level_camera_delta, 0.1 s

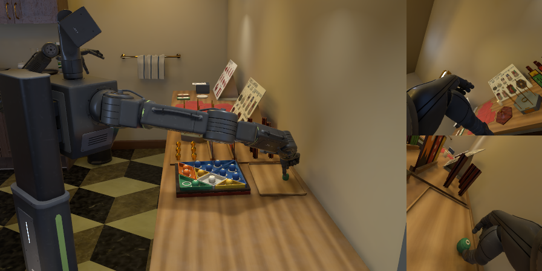R 317 561 1292, 8 98 19, 41 -21 89, 23, tips 12 14 104, 13 64 106, 6 36 62, -9 34 56, -18 33 50. L -510 208 1728, 57 76 30, -67 64 -36, 81, tips 13 10 103, 18 -89 104, 3 -90 105, -11 -90 102, -24 -88 86. Base. Camera 606, 0 31 95, 100 0 0

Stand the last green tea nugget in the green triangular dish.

R500514500500500500499t500500500i500500500m500500500r500500500l500500500 L500500500500500500500 B500500500
